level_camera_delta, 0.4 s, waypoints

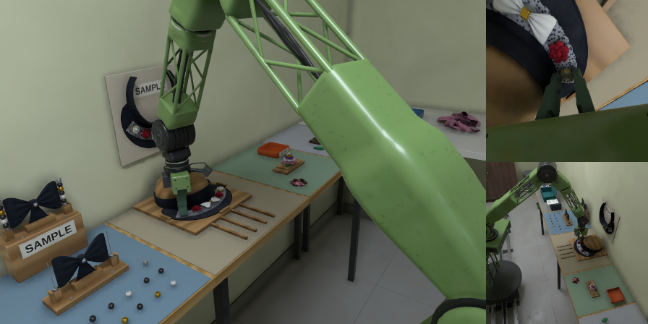R -195 538 929, 0 100 0, 29 0 -96, 21. Base. Camera 558, -2 38 92, 100 4 0

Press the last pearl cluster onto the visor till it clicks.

R500517500500500500479 B500500500
